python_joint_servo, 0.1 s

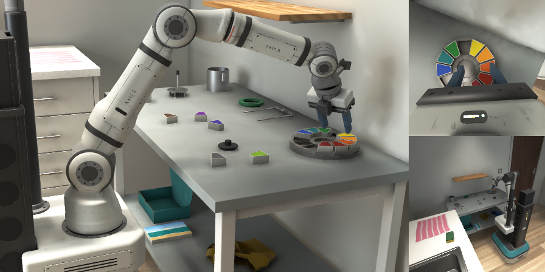R joints 17 26 83 25 52 124, 705 -116 75, 44 22 -87, 45 -89 0, 59. Torso joints 239. Base. Camera -192 -1280 498, 38 87 -31, 92 -40 1
arm.servo_j([0.293, 0.449, 1.449, 0.443, 0.902, 2.159])
arm.gripper.move(0.059)
torso.move(0.239)
base.move(0.000, 0.000, 0.000)

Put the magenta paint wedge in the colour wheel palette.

arm.servo_j([0.217, 0.339, 1.591, 0.430, 0.867, 2.174])
